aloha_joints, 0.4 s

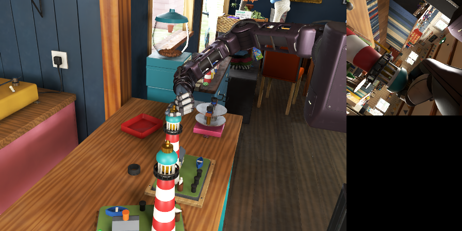R joints 86 43 -118 90 11 52 -27, 473 -5 266, 45 88 -17, -89 46 -1, 0, tips 13 32 103, 15 41 102, 5 40 54, -8 33 49, -18 33 45. Torso joints 825. Base. Camera 256 769 652, 23 -87 -44, -96 -28 5
[1.497, 0.742, -2.054, 1.578, 0.189, 0.905, -0.475, 0.00, 0.013, 0.032, 0.103, 0.015, 0.041, 0.102, 0.005, 0.040, 0.054, -0.008, 0.033, 0.049, -0.018, 0.033, 0.045, 0.825, 0.000, 0.000, 0.000]

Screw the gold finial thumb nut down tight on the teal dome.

[1.387, 0.883, -1.916, 1.838, 0.320, 0.487, -0.600, 0.00, 0.020, 0.069, 0.079, 0.021, 0.013, 0.083, 0.005, 0.038, 0.054, -0.008, 0.034, 0.048, -0.018, 0.034, 0.043, 0.825, 0.000, 0.000, 0.000]
